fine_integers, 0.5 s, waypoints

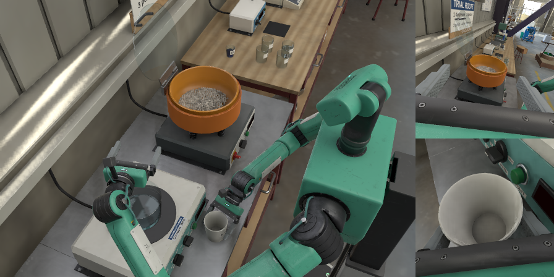R 415 100 49, 23 77 -60, 96 -28 0, 95. L 610 217 558, 21 -97 -9, -98 -21 1, 110. Camera 123 825 1438, 27 -61 -74, -92 -40 -1
41543,10035,4939,-19303,-14399,-9705,9463,60955,21665,55796,14406,-11518,13110,11000

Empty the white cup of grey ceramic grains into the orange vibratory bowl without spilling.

41318,9341,5843,-19303,-14413,-9704,10423,60943,21635,55822,14407,-11534,13116,11000
